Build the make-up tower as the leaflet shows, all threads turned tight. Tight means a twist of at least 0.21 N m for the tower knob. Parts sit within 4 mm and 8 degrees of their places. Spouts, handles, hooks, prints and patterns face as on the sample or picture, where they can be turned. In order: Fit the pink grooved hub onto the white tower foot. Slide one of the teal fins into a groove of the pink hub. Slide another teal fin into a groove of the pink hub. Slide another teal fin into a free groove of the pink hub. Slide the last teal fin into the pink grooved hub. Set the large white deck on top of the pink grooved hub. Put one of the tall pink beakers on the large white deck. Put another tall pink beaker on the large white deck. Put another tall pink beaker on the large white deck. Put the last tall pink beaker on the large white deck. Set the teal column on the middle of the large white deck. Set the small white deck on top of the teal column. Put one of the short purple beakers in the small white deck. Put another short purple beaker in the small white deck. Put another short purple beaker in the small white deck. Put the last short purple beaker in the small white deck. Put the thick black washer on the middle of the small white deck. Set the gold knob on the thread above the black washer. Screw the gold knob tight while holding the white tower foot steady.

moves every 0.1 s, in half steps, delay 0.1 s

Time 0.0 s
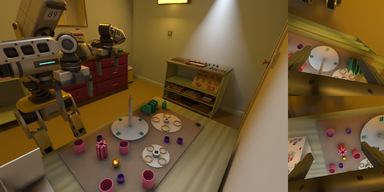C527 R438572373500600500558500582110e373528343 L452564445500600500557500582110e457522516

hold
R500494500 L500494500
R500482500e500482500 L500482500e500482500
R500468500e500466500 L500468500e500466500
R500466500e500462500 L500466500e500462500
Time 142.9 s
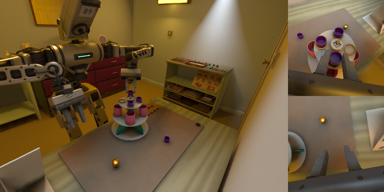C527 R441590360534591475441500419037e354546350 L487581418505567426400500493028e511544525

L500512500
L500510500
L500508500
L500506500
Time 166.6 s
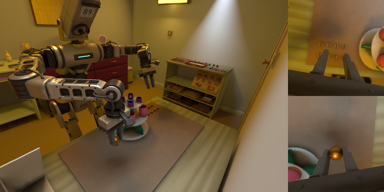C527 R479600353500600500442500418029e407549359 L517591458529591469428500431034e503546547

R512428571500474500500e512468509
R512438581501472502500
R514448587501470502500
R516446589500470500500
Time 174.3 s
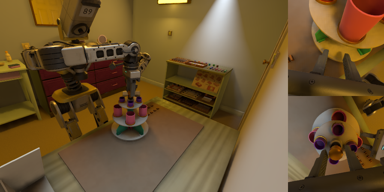C527 R488578408500600500447500585040e424530375 L488623433511571430401500485034e505563537

R500500500500388500500e500504500 L505520481
R500500500499388498500 L504522482
R500500500499388498500 L501520489
R500502500500390500500 L501516494
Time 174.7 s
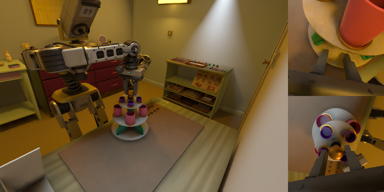C527 R488578409500600500402500518040e424531375 L489627429511571430401500484034e506566533

R500500500500390500500e503506500
R500500500500388500500
R502500499500388500500
R502500499500388500500e500502500
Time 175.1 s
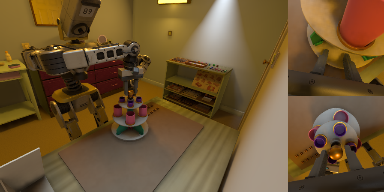C527 R488578409500600500420500439040e425533375 L489628429511570430401500485034e506567532

R500500500500388500500
R500500500500390500500
R502500499500396500500
R502500499500408500482e500502500
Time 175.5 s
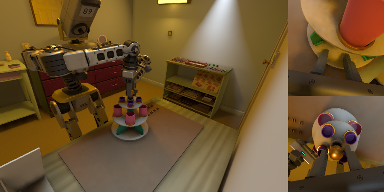C527 R488578409500600500490500400040e425535375 L489628429511570430401500485034e506567532

R500502500500442500500
hold
hold
hold
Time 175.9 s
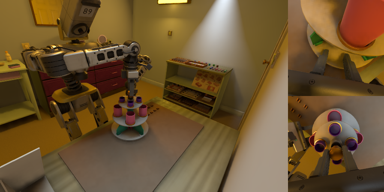C527 R488578408500600500525500403029e425535375 L489628429511570430401500485034e506567532

R500500500500500500492
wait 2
R500500500500540500500
R500500500500582500500e496496498
R500500500500602500500
R500500500500608500500e497492500
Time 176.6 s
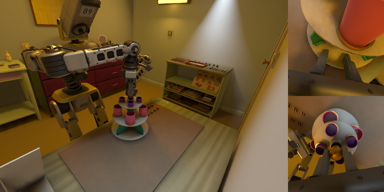C527 R488578408500600500496500400028e425535375 L489628429511570430401500485034e506567532

R500500500500610500500
R500502500500610500500
R500502500500612500500e497490500
R500502500500612500500
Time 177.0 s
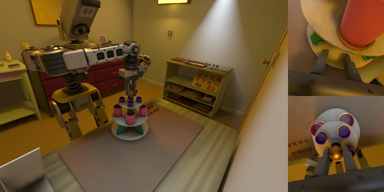C527 R488578408500600500425500434028e425534375 L489628429511570430401500485034e506567532

R501502502500612500500
R501502502500612500500
R501502502500612500500e498490501
R501502502500612500500
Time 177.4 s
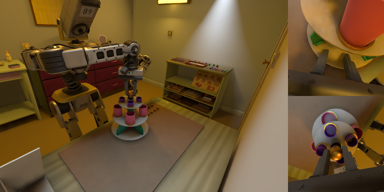C527 R488578408500600500400500502028e425532375 L489628429511570430401500485034e506567532

R501502502502612499500
R501502502502610499500e497492500
R501502502500610500500
R501502502500612500500
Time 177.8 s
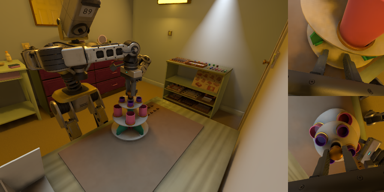C527 R487578408500600500442500582028e424530375 L489628429511570430401500485034e506567532

R503502500500612500500e498490501
R503502500500612500500
R503502500500612500500
R503502500500612500500e497488502
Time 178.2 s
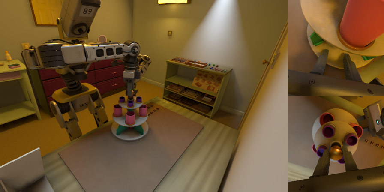C527 R487578408500600500522500598028e424528375 L489628429511570430401500485034e506567532

R503502500500612500500
R502502499500612500500
R502502499500612500500e497486502
R502502499500610500500
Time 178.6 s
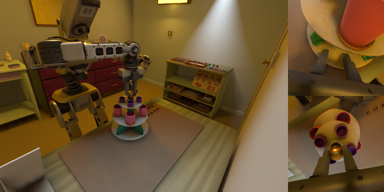C527 R488578409500600500587500549028e424526376 L489628429511570430401500485034e506567532

R502502499500610500500
R502502499500610500500
R502502499500606500500e500482507 L501506502
R500502500500594500500
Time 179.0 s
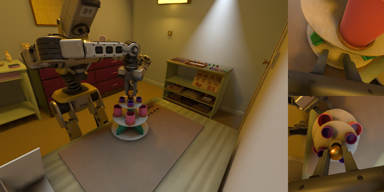C527 R488578409500600500598500479028e423524376 L489628429511570430401500485034e506567532

R500502500500558500500
hold
hold
hold
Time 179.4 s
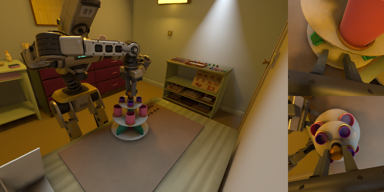C527 R488578409500600500572500431028e423521377 L489628429511570430401500485034e506567532

R500502500498500501512
hold
R502500499500500500500
hold
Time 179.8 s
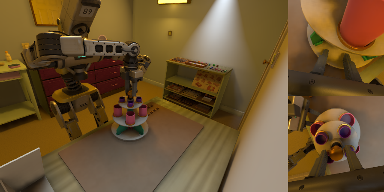C527 R488579409500600500572500431040e423521377 L489628429511570430401500485035e506567532

R502500499500478500500
R500500500500440500500
R500500500500410500500
R500500500500396500500e499510496
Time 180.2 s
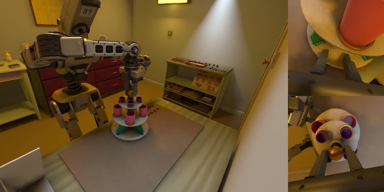C527 R488579408500600500585500447040e423522377 L489628429511570430401500485035e506567532

R500500500500390500500
R500500500500388500500
R502502499500388500500e503512498
R502502499500390500500
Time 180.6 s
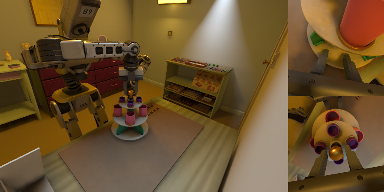C527 R488578409500600500597500525040e423525376 L489628429511570430401500485034e506567532

R500500500500390500500
R500500500500388500500e500510497
R502500499500388500500
R502500499500388500500
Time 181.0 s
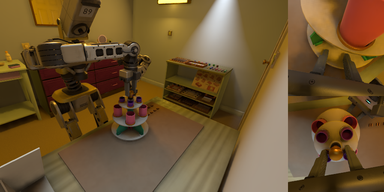C527 R488579409500600500547500588040e424528375 L489628429511570430401500485034e506567532

R500502500500388500500e502508499
R500500500500388500500
R500500500498388501500
R500502500498390501500
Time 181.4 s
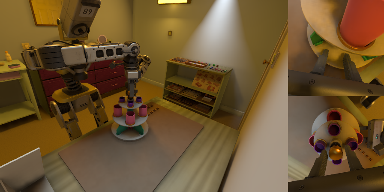C527 R488578409500600500466500594040e424530375 L489628429511570430401500485034e506567532

R500500500500390500500e499502498
R502500499500388500500
R502500499500388500500
R500502500500388500500
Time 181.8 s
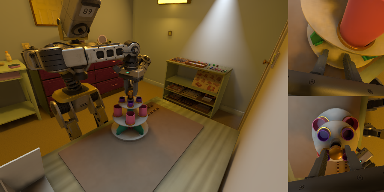C527 R488578408500600500408500538040e424531375 L489628429511570430401500485034e505567532

R500500500500388500500e499504498
R500500500500388500500
R500500500500388500500
R500502500500390500500e499504498
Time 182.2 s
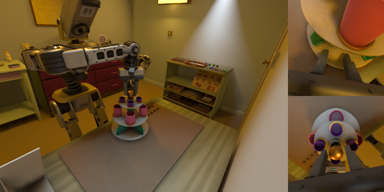C527 R488578409500600500410500457040e425533375 L489628429511570430401500485034e506567532

R502500499500390500500
R502500499500388500500
R500500500500392500500
R500500500500398500500e500502500
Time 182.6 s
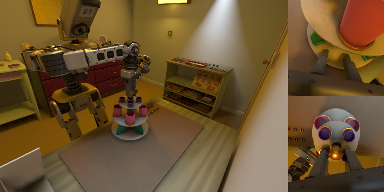C527 R488579408500600500471500404040e425535375 L489628429511570430401500485034e506567532

R500502500500422500500
R502502499500462500500
hold
R500500500
